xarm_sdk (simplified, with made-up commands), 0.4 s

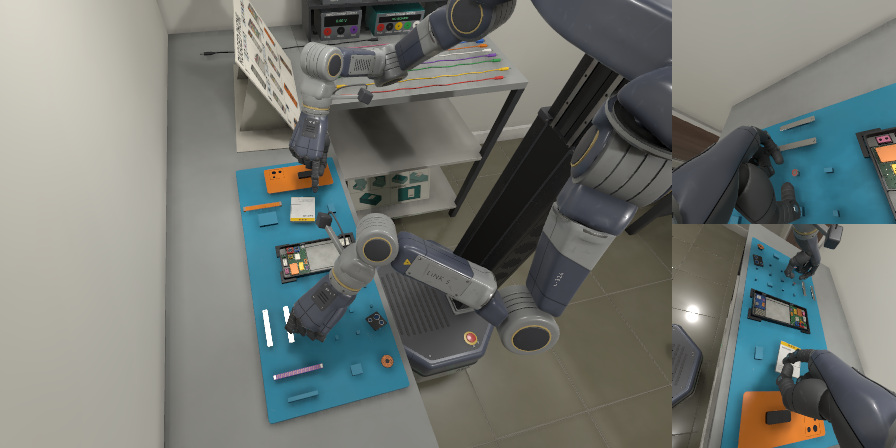R 415 -157 875, -10 -17 -98, 48 86 -19, 0, tips 33 78 94, 29 110 121, 5 40 64, -10 37 59, -22 38 55. L 500 201 828, 0 1 -100, -91 -41 0, 15, tips 17 -26 107, 17 -67 108, 6 -43 74, -10 -40 66, -21 -39 60. Base. Camera 553 447 1518, -18 -55 -82, -97 24 5
right.set_servo_cartesian([414.6, -157.2, 875.1, -168.9, -0.1, 150.6])
right.set_gripper_position(0)
right.move_thumb(32.9, 77.8, 94.4)
right.move_index(28.7, 109.6, 121.2)
right.move_middle(5.3, 40.4, 63.9)
right.move_ring(-9.6, 37.4, 58.8)
right.move_little(-21.9, 37.6, 54.6)
left.set_servo_cartesian([499.6, 200.8, 827.7, 180.0, 0.3, -65.6])
left.set_gripper_position(129)
left.move_thumb(17.4, -25.8, 106.7)
left.move_index(17.5, -67.4, 108.3)
left.move_middle(6.4, -43.4, 73.9)
left.move_ring(-9.6, -40.1, 66.0)
left.move_little(-21.0, -39.3, 59.8)
base.move(0.0, 0.0, 0.0)

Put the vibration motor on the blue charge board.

right.set_servo_cartesian([414.7, -157.1, 875.1, -169.0, -0.1, 150.6])
right.move_thumb(33.0, 77.7, 94.8)
right.move_index(28.0, 109.6, 121.7)
right.move_middle(5.0, 39.5, 63.8)
right.move_ring(-9.6, 37.5, 58.7)
right.move_little(-22.2, 37.4, 55.3)
left.set_servo_cartesian([503.5, 194.2, 820.2, 179.7, -0.3, -65.6])
left.set_gripper_position(60)
left.move_thumb(17.4, -30.9, 106.7)
left.move_index(17.5, -61.4, 108.3)
left.move_middle(6.4, -43.5, 73.5)
left.move_little(-20.8, -39.3, 60.0)
